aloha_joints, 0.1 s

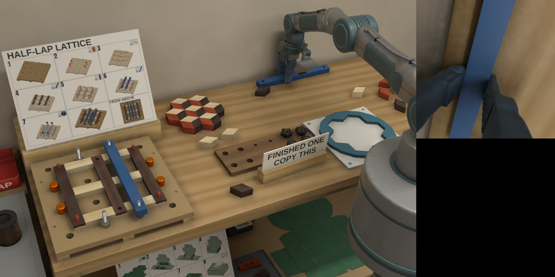R joints 5 81 34 0 61 -96, 809 -71 14, 6 -1 -100, -100 -2 -6, 29. Torso joints 298. Base. Camera -690 975 1077, 72 -34 -60, -41 -91 2
[0.091, 1.414, 0.594, 0.000, 1.073, -1.681, 0.32, 0.298, 0.000, 0.000, 0.000]

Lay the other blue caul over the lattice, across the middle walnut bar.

[0.090, 1.407, 0.600, 0.000, 1.073, -1.681, 0.00, 0.298, 0.000, 0.000, 0.000]
